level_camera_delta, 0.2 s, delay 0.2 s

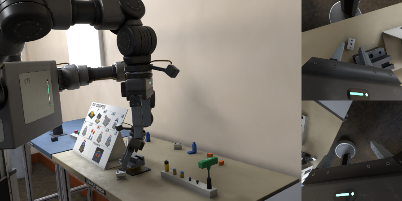R -31 168 758, 0 100 0, -15 0 -99, 110. L -142 429 1266, -47 88 -4, -9 0 100, 45. Base. Camera 500, -1 14 99, 100 7 0

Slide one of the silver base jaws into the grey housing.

R500500500 L494505499500500499500 B500500500
